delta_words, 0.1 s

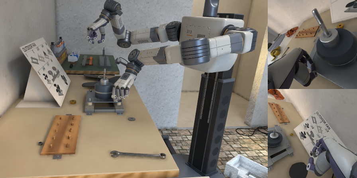R -194 155 1229, 0 100 0, -80 0 -59, 10, tips 17 29 107, 17 65 108, 6 44 74, -10 40 66, -21 39 60. L -42 383 991, -1 100 -2, 54 3 84, 1, tips 20 -37 106, 18 -61 109, 7 -45 62, -10 -42 56, -22 -41 51. Base. Camera 414, 2 31 95, 100 -6 0

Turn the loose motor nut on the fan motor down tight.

R left 1 down 1 open 1t500500500i500500500m500500499r500500500l500500500 L left 1 down 1 cw 3 close 1t502471474i508534471m500500501r500500500l500500500 B500500500
